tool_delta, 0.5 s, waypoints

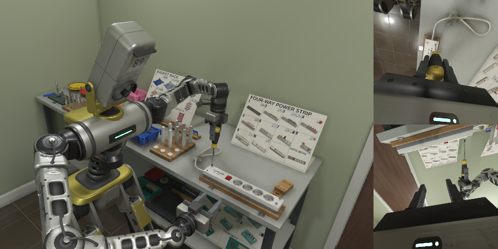R 119 647 720, 62 0 78, -78 1 62, 50. L 154 576 1048, 1 100 0, 64 0 77, 33. Base. Camera 793, 2 45 89, 100 -5 0

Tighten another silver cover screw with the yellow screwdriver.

R500500500500500500500 L500500495500500473490 B500500500
